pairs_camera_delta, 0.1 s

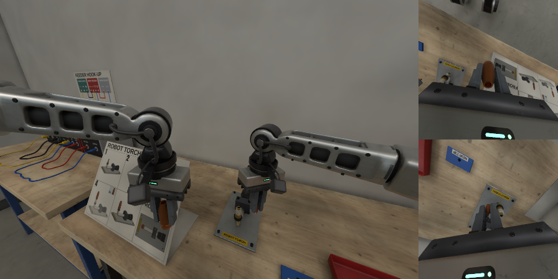R 137 193 414, 0 94 33, -96 9 -25, 10. L -99 173 322, -1 94 34, -98 -8 20, 25. Base. Camera 479, 0 -94 -34

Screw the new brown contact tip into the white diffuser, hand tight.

R: position x=-27 y=-13 z=+26 rotation rx=+0.4 ry=+0.0 rz=+0.0 grip=-10 | L: position x=+0 y=+0 z=+0 rotation rx=+0.0 ry=+0.1 rz=-0.1 grip=-25 | base forward=+0 left=+0 turn_left=+0.0
